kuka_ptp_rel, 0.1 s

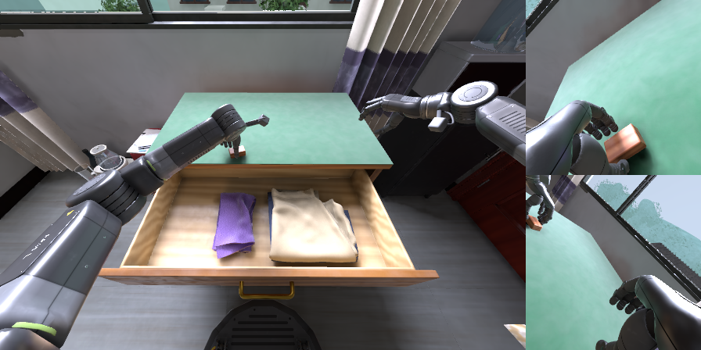R joints 100 58 -87 63 134 -46 -60, 684 -364 289, 35 22 -91, 64 66 40, 54, tips 15 13 124, 21 81 125, 4 81 125, -13 82 121, -27 84 110. L joints 81 19 -67 77 31 -86 68, 676 105 184, 5 1 -100, -95 -31 -5, 44, tips 15 -19 124, 21 -77 125, 4 -79 125, -12 -80 122, -27 -82 109. Torso joints 169. Base. Head 0 39. Camera 172 -2 630, 65 0 -76, 0 -100 0

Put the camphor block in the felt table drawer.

R: GRIP(53.7)
L: PTP_REL {A1 -0.11, A2 -0.14, A3 -0.07, A4 -0.17, A5 -0.18, A6 -0.01, A7 0.22}
L: GRIP(50.5)
